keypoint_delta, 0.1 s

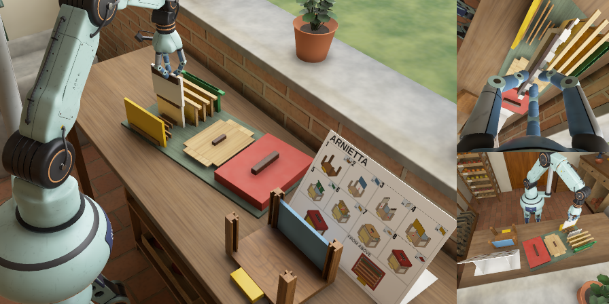R -191 848 1347, 0 100 0, 64 0 77, 18, tips 0 -16 148, 14 10 147, -14 10 147. Base. Camera 1131, 0 66 75, 100 0 0

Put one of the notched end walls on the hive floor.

R530495456511500508489500488t500519490i493486494m507487494 B500500500
